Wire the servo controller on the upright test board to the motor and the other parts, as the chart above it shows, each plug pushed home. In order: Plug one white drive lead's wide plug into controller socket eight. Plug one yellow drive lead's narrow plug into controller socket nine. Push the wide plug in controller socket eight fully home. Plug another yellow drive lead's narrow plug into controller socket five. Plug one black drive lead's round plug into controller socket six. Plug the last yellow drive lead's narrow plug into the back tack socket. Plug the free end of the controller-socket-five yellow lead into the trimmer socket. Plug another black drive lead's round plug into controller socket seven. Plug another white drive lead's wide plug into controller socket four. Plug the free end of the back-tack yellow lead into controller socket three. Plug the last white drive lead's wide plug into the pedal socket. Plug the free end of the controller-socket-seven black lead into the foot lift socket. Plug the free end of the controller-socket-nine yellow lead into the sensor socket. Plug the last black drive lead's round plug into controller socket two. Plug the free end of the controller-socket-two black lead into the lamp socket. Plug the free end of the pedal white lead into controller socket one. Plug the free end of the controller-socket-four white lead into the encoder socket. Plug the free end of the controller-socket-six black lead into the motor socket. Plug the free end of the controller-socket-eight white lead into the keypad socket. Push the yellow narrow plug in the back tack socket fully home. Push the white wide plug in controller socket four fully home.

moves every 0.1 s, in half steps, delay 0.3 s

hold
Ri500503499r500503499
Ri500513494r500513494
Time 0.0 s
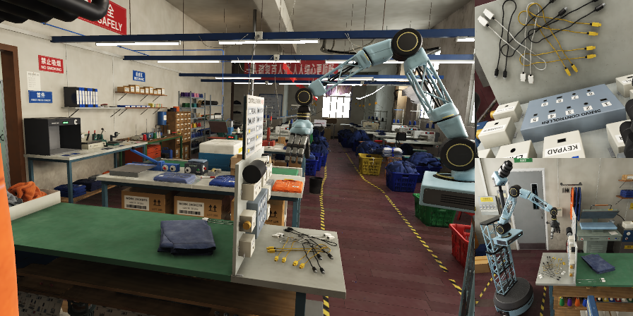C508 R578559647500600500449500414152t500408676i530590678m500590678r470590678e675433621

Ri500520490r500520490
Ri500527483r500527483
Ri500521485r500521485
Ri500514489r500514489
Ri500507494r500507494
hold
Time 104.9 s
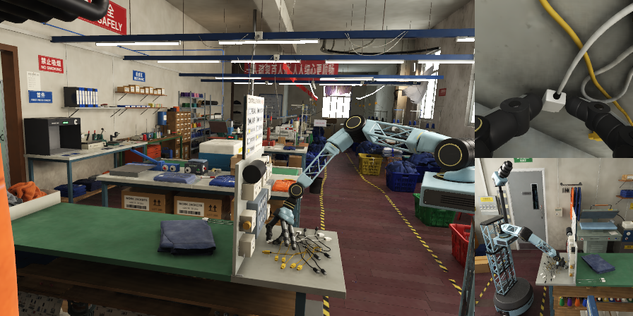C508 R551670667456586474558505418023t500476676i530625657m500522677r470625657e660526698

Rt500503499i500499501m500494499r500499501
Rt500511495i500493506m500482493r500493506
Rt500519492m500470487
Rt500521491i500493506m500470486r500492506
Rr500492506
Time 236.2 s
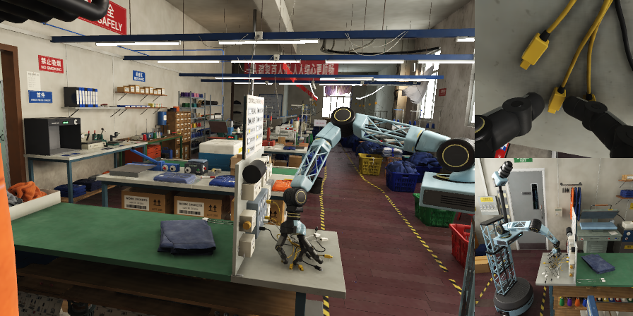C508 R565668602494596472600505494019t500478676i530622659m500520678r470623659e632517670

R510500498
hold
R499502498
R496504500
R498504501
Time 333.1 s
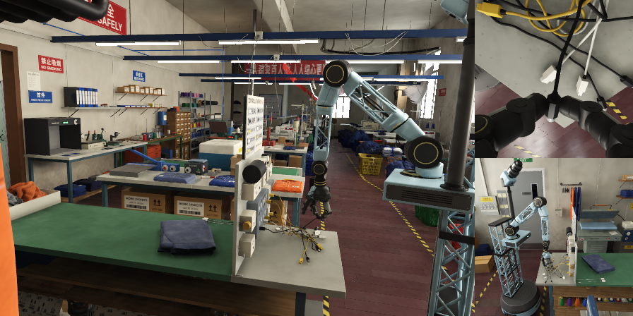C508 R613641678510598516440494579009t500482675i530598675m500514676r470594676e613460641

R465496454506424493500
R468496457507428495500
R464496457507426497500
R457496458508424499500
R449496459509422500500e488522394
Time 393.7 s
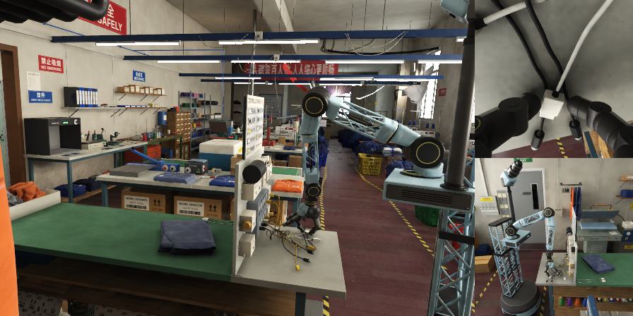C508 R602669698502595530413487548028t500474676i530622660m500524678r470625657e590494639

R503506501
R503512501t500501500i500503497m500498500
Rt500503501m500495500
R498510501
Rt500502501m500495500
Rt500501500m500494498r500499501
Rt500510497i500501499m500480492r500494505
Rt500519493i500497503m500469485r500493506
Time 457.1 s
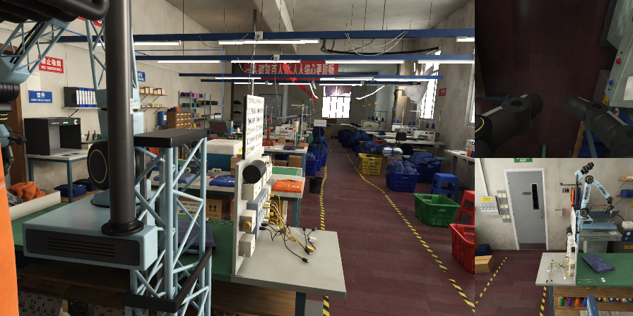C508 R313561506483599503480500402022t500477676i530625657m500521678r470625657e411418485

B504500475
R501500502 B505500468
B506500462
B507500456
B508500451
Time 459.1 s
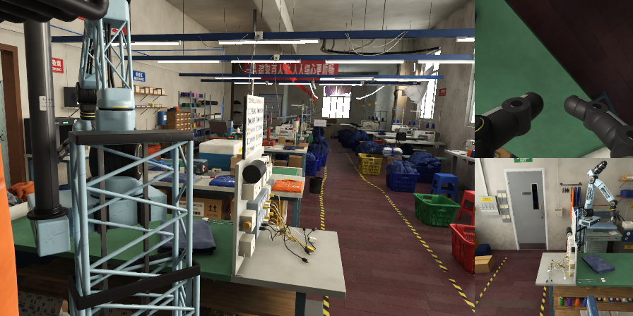C508 R353561596491598515416500446022t500477676i530625657m500521678r470625657e405418510

B513499421
B512499423
B512499426
B511499430
B511499434
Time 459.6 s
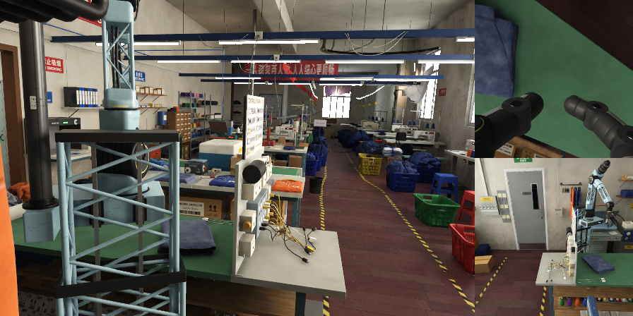C508 R383561618495598517404500473022t500477676i530625657m500521678r470625657e408418519

B510499438
B510500442
R499498498 B509500447
B508500452
R498500501 B506500457
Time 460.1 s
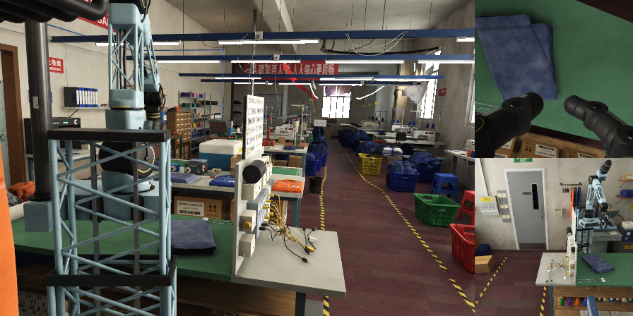C508 R415561628500598517400500500022t500477676i530625657m500521678r470625657e414418528

B506500463
B505500470
B504500476
R499500498 B503500482
B502500488
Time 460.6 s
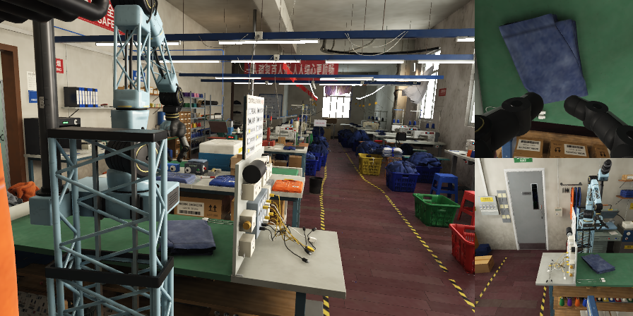C508 R433561630502598517401500514022t500477676i530625657m500521678r470625657e417418531

R498500501 B501500494
hold
hold
B500500500
B506500500
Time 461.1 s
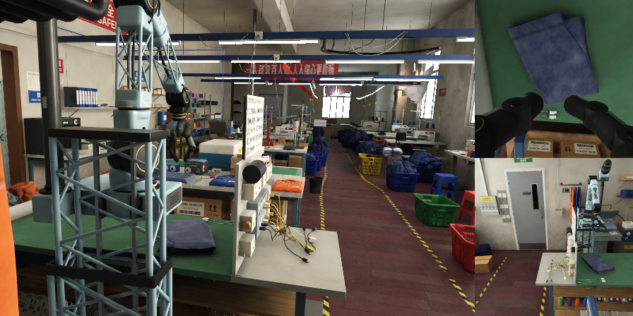C508 R439561630503598517402500519022t500477676i530625657m500521678r470625657e418418532

B520500500
B535500499
B543500498
B541500498
B529500498
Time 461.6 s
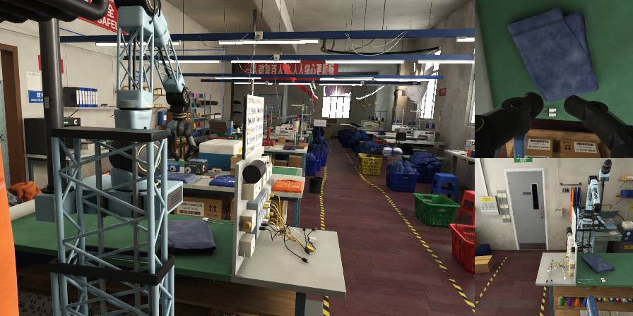C508 R439561635503598518402500519022t500477676i530625657m500521678r470625657e419418535

B513500499
hold
hold
hold
hold
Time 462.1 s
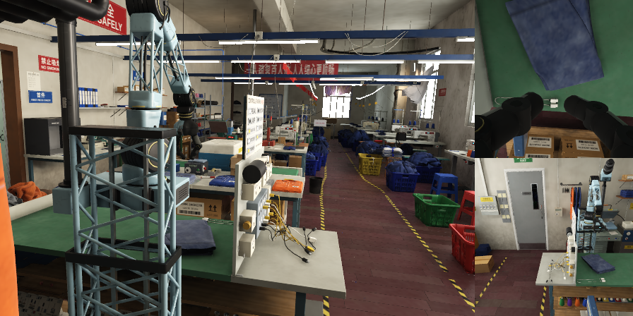C508 R443561650503599517402500519022t500477676i530625657m500521678r470625657e422418552

hold
R500500500500502500500
R501504506500508500500t500497500m500503500
R502510514500516500500
R504518524500530500500
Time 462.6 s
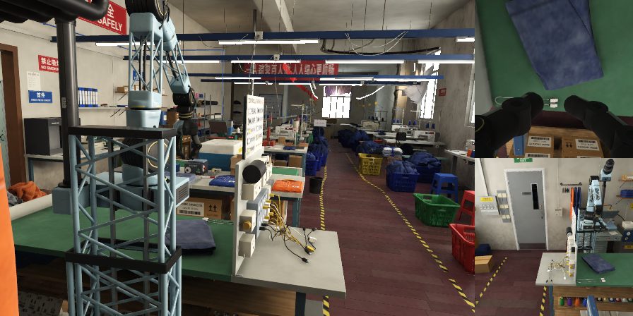C508 R443561650503598517402500519022t500477676i530625657m500521678r470625657e422418552

R506524533500542500500
R505528537500548500500
R505528537500548500500
R506526539500550500500
R507528541500552500500
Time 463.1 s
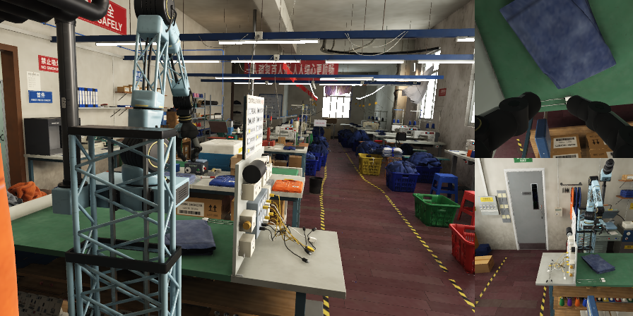C508 R444566657508599515412500548027t500474676i530625657m500524678r470625657e429420562

R506532543500554500500
R507534545500556500500
R508536549500562500500
R510538552500570500500
R510542559502574499500
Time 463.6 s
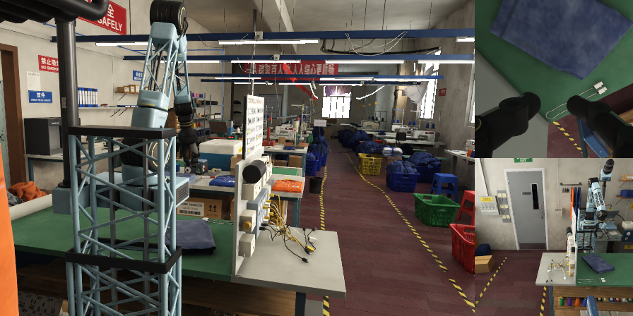C508 R445574667513599509441500581027t500474676i530625657m500524678r470625657e435423576

R510544563502578499500
R510546563500582500500
R511546565500582500500
R513548564502582499500
R513546564502582499500
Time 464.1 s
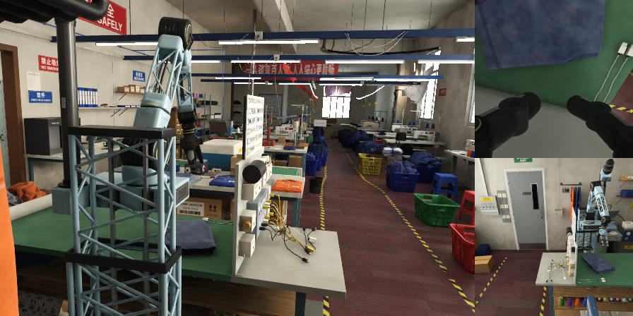C508 R448586684516599497514501599027t500474676i530625657m500524678r470625657e437435605

R512546562503580501500
R513546564503580501500
R515546563502582499500e503560566
R514546562502582499500
R514548562502580499500
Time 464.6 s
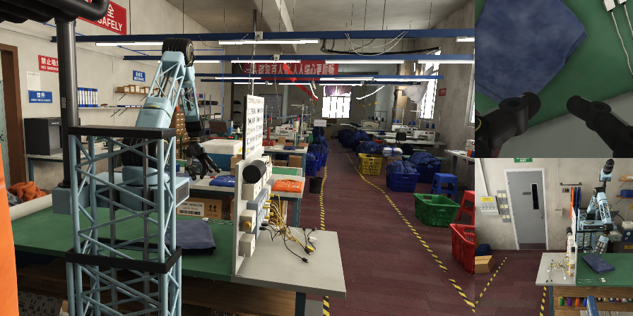C508 R452599701509599487579501562027t500474676i530625657m500524678r470625657e436450626

R512548562502580499500
R512548562503582501500
R514546562504582500500
R515546559504582498500
R511546561502582499500
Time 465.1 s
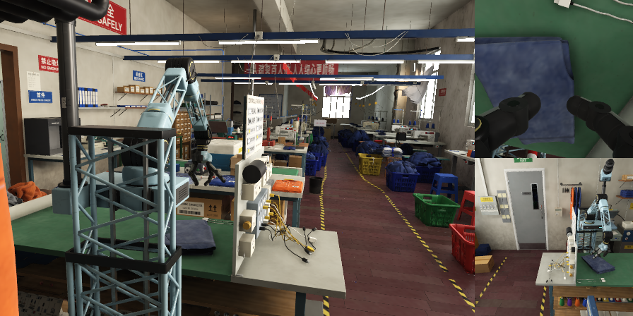C508 R455611718498599484599500489027t500474676i530625657m500524678r470625657e436468643

R511548561502580499500
R513548560502580499500
R512544558504580498500e504556529
R511542556504578498500
R510538548503568501500
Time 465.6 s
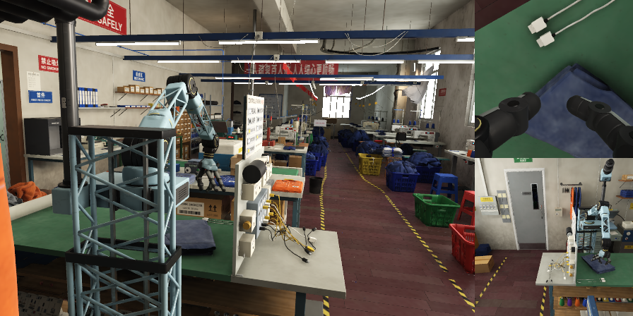C508 R458623733490599489569499428027t500474676i530625657m500524678r470625657e435482652

R507532541503554501500
R505522531502540499500
R504514520502526499500
R504508509502514499500
hold
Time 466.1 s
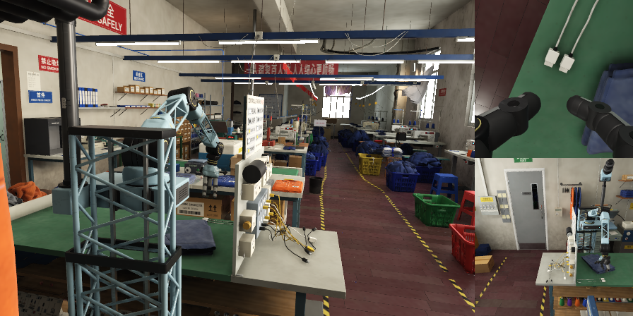C508 R460633747486599498511499401027t500474676i530625657m500524678r470625657e435498660

hold
hold
R499508498
R499518498501500502500
R501528497502500504500
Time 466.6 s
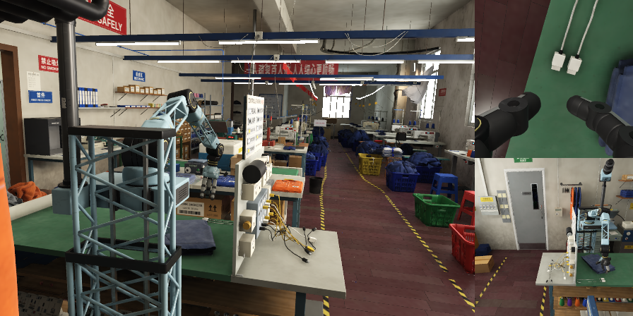C508 R460635748486599499505500400027t500474676i530625657m500524678r470625657e435499660

R503536497502498505500
R502542495502498505500
R500542496502498505500
R498540496502500505500
R500542496502500505500
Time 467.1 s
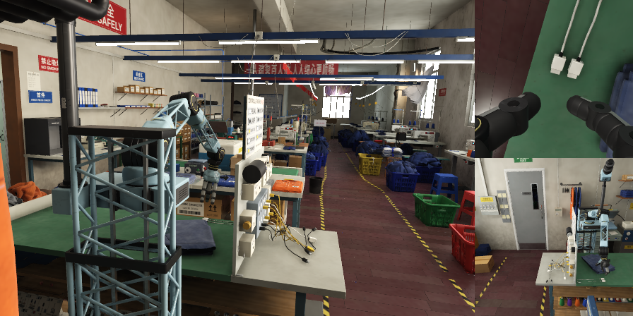C508 R460641747483599500506501400027t500474676i530625657m500524678r470625657e437502661

R503542497502498505500
R501542497502498505500
R500542496502500505500
R502540495502500505500
R502540495502498505500
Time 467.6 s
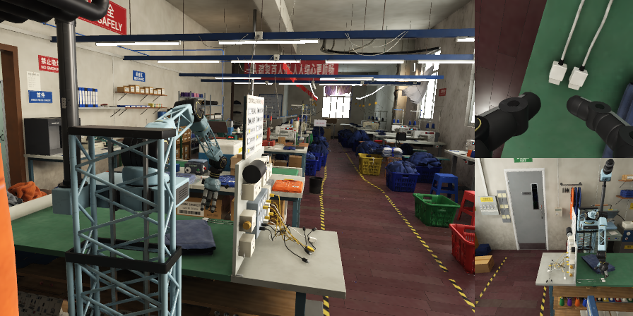C508 R460653746478598501507503400027t500474676i530625657m500524678r470625657e442510663

R500540496502498505500
R501532497502500505500
R501522497
R500510500
hold
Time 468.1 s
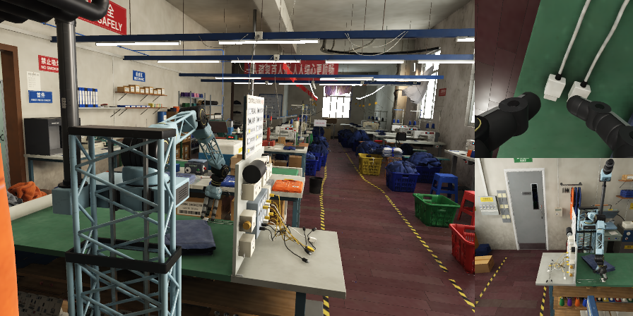C508 R460664745473596503507505400027t500474676i530625657m500524678r470625657e448519664

Rr500499501
hold
hold
R501506502r500498502
R502506505504500500500r500497502
R501508508
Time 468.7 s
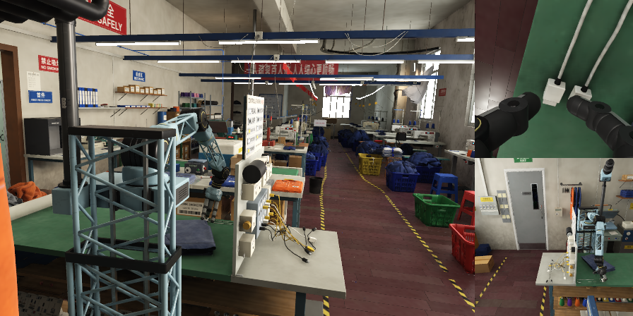C508 R460665745472596502507504400027t500474676i530625657m500524678r470626655e448521664

R501510508
R502498499500500500500r500496504
Rr500492507
Rr500495504
Rr500495505
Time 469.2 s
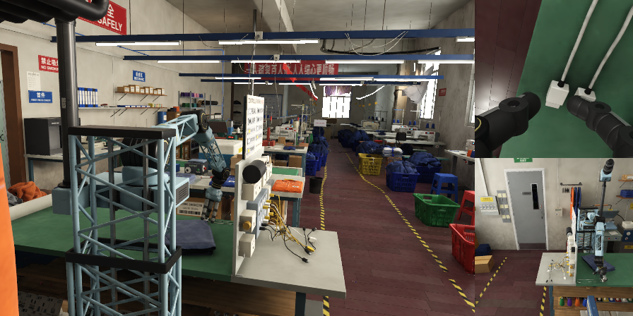C508 R460666746472596501506503400027t500474676i530625657m500524678r470629652e448523664

Rr500497503
Rr500496504
R498500501500502500500r500494506
R496500506487512501500
R494500511473520503500r500494506
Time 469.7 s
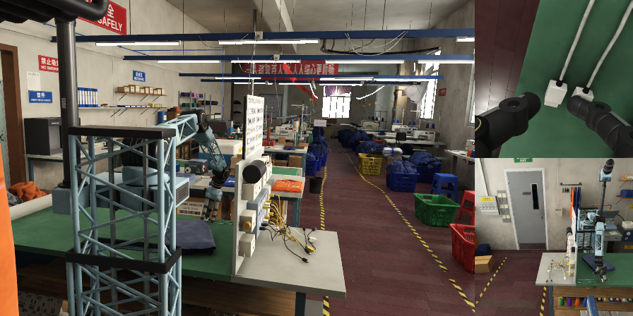C508 R461665746472596501506503400027t500474676i530625657m500524678r470627655e448522664

R494502511474518500500r500499500
R498506505485510500500r500503497
R500508500494504501500
R502512499498502501500r500503497
R500512500r500503497
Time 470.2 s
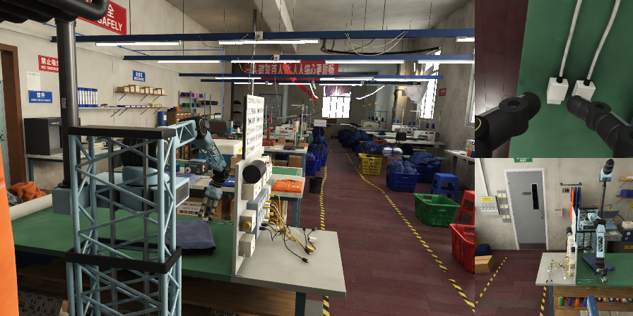C508 R460665748471595490494488401027t500474676i530625657m500524678r470619662e446534666

R498512496
R499508494r500506494
R499508494
R499506494
Rm500502501
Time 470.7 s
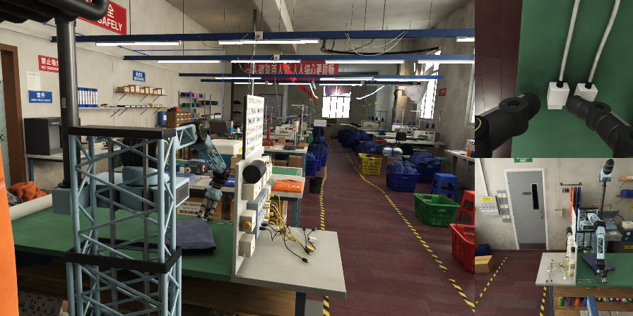C508 R460668747470595488493486401027t500474676i530625657m500524678r470618663e446537666

Rm500503501
Rm500504501
Rt500501500m500503501
Rt500504500m500498501
R498502496t500504499i500499500m500496499r500505495
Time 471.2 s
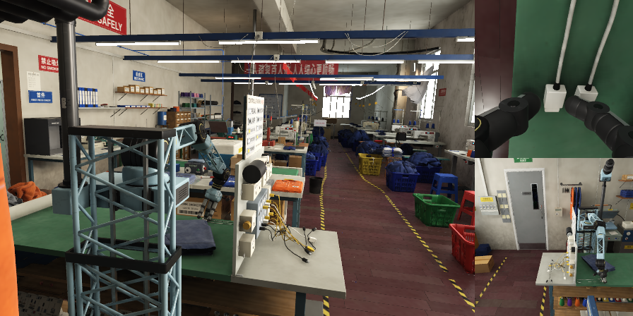C508 R460669747470595488493486401025t500474676i530625657m500522677r470619662e446536666

Rt500511497i500496504m500484495r500503498
Rt500518493i500493506m500474489r500499501
R506502499i500493506m500477490r500495504
R515504500502498499500t500509497i500490508m500489496r500491507
R524504500502496499500t500502500i500489508m500495499r500491507
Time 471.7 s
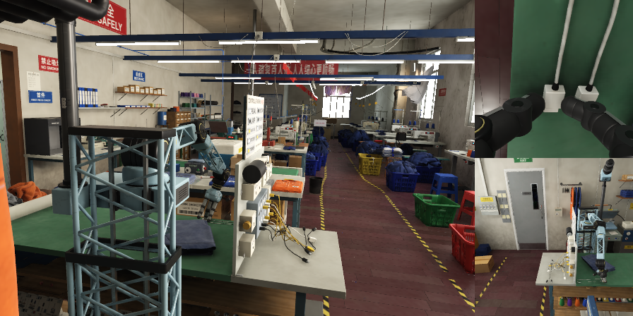C508 R459669746470595488494485401009t500481674i530623659m500514675r470620661e446536666

R531506502500494500500t500498502m500497499r500493505
R536508502500494500500t500495503i500499501m500500501r500497502
R535508500500494500500t500494503i500505496m500502501r500501499
R532508499500494500500t500493503i500509494m500502500r500505496
R527506501500494500500t500494502i500506496m500503500
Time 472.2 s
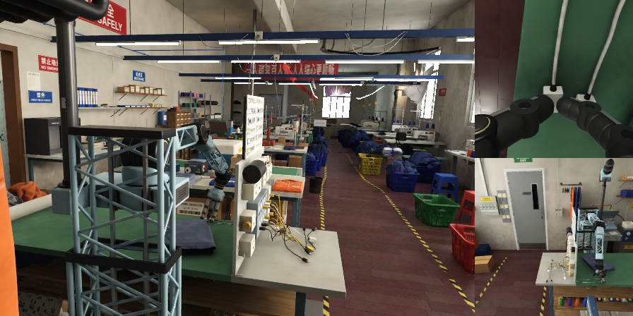C508 R465668747471595487498486401003t500488672i530605672m500514676r470609670e449539666

R518500501t500496502i500505496m500503501r500505496
R507498501500498500500t500495501i500505496m500505501r500507495
Rt500493501i500513489m500507501r500510492
R500500500t500493501i500515488m500507501r500509493
Rt500494501i500512490
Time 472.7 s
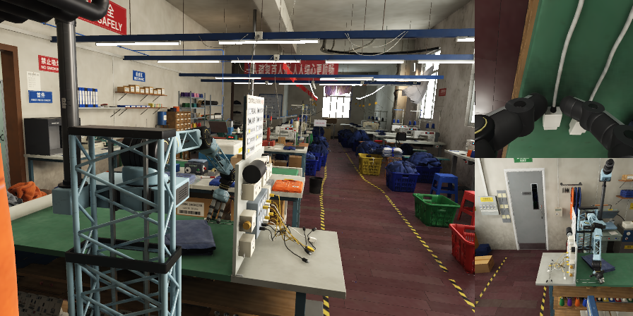C508 R471669747471595486502486401013t500481675i530610669m500517677r470614665e453543665

R500500500t500495500i500508493
R500496500t500495500
R500492500
R500486500504496500500t500499500i500504496
R502484499513492499500t500501500
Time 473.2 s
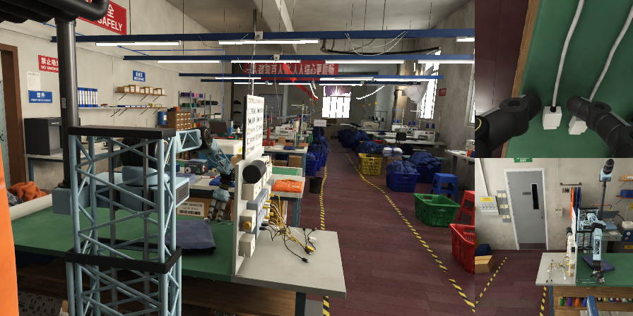C508 R471669747471595486502486401028t500473676i530622660m500524678r470624657e453543665

R505486496522486499500t500502500
R507490495530480500500i500504496
R505494496526482500500
Ri500503497
hold
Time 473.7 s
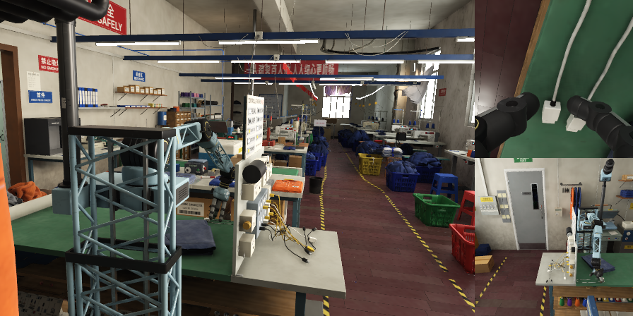C508 R472666746472596498512501401028t500473676i530622660m500524678r470625657e454529664

hold
Rt500499500
R493500499500496500500t500498500m500502500
R485500500500492500500i500503497
R477498501498488501500
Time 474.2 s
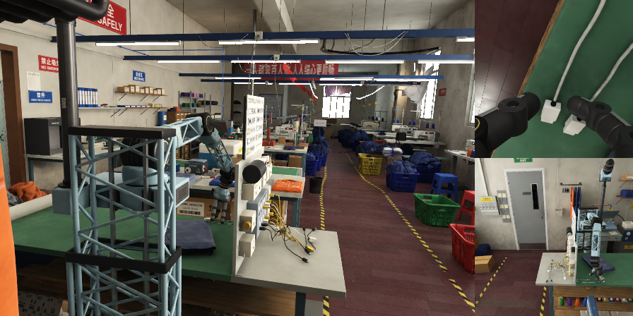C508 R472666746472596502516506401028t500473676i530621660m500524678r470625657e455526663

R474496500498484501500
R471498499500484500500i500503497
R472498501500484500500
R474498500497486499500i500503497
R480498500497490499500i500503497
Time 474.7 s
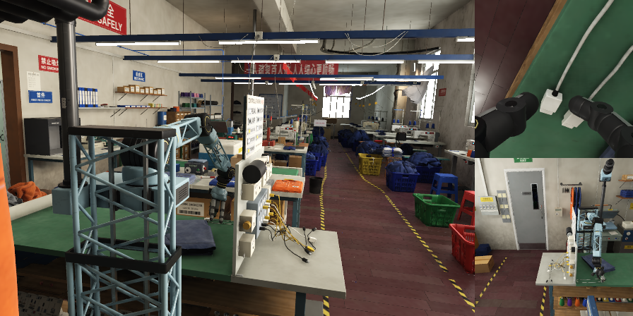C508 R466665746472596498527506404032t500471676i530620661m500526678r470625657e452526664

R489498500500494500500i500503497
Ri500503497
hold
hold
hold
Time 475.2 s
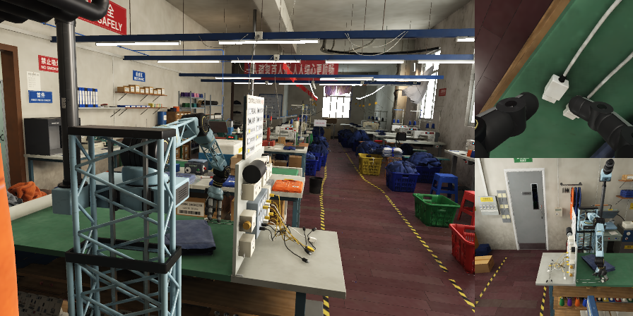C508 R462665746473596495535505406032t500471676i530617664m500526678r470625657e449526665

R500504500
R498510501i500506495
R498512501
R500510500
R499510498i500505496
R499512498i500505496
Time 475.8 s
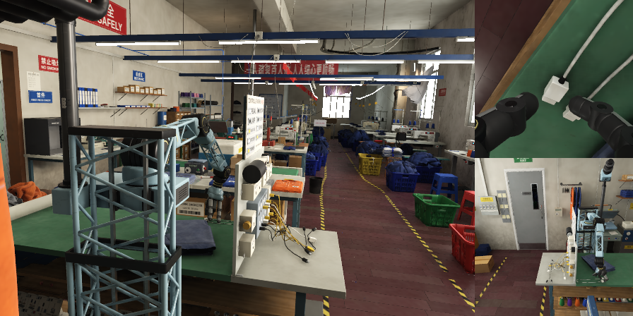C508 R462666746473596495535505406032t500471676i530617664m500526678r470625657e449528665

R500512500i500505496
R500510500i500504496
R500506500
R500504500i500503497
R500504500
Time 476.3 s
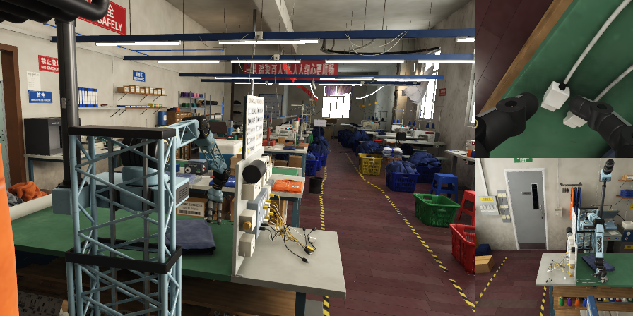C508 R462669746473596495535505406032t500471676i530623659m500526678r470625657e450530665

R500506500
R500500500i500504496
hold
hold
Ri500503497
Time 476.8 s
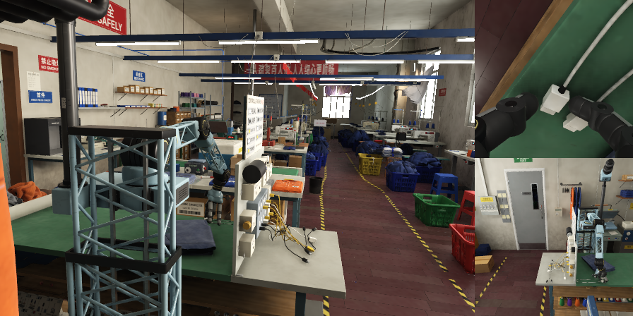C508 R462670746473596495535505406032t500471676i530622659m500526678r470625657e450531665

hold
Ri500503497
hold
R500506500
R500510500t500501500m500499500
R500512500t500504500m500496500
hold
Rt500504500m500497501
Rt500504500m500497501
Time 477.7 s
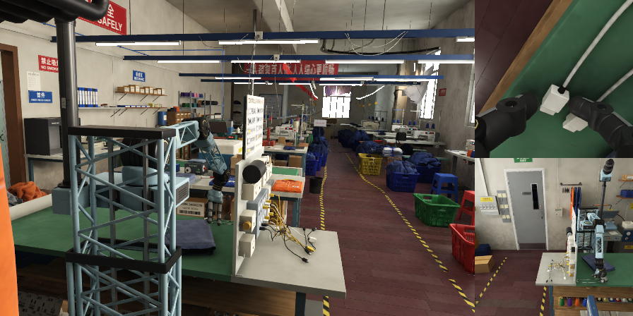C508 R462670746473596494535505406031t500472676i530621660m500526677r470625657e450531665

Rt500504500
Rt500504500m500497501
Rt500499500
Rt500506498i500503498m500491498r500498502
Rt500514495i500499501m500478492r500495504
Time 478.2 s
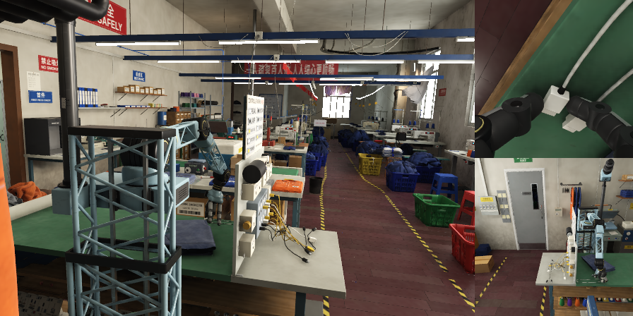C508 R462670746473596494535504406023t500478676i530621660m500524677r470625657e450531665

Rt500522490i500495504m500468485r500493506
R500508500i500492506m500471487r500492506
Rt500521491i500492506m500471487r500492506
R500502500i500492506r500492506
R500496500i500492505r500492505
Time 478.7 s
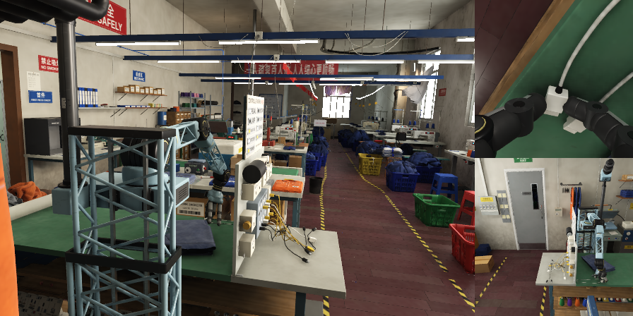C508 R462671746473596495535505406016t500480674i530617664m500520676r470618663e450532665

R499484498i500492505r500492505
R499470498i500493505r500492505
R500460500t500518492i500492505m500473488r500492505
R500458500t500513495i500494503m500481493r500492504
R498470501i500499500m500482494r500494503
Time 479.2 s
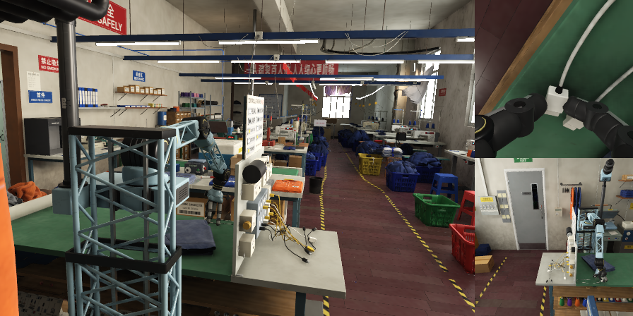C508 R462667746473596495535505406016t500481675i530607670m500520676r470605671e449528665

Rt500512496i500498501r500496502
Rt500508497i500496502m500488496r500496502
Ri500496502r500497501
hold
Ri500498501r500499500
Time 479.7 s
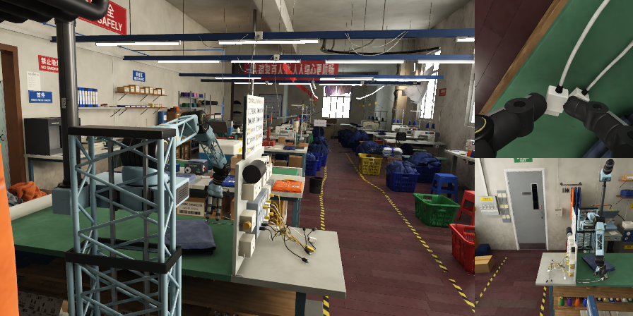C508 R462661746473596495535505406017t500480675i530601674m500520677r470597675e449523664

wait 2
Re495502502
Re482502504
R500500500e470506507
Re465510509
Re466510508
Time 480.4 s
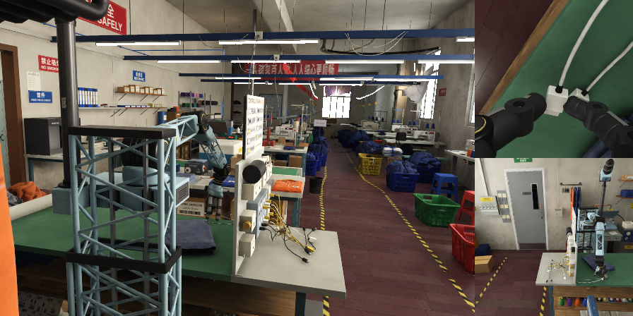C508 R462661746473596495535505406017t500480675i530597676m500520677r470594676e447524665

Re462512508
Re466514508
Re466516508
R500494500e469508505
R498490496
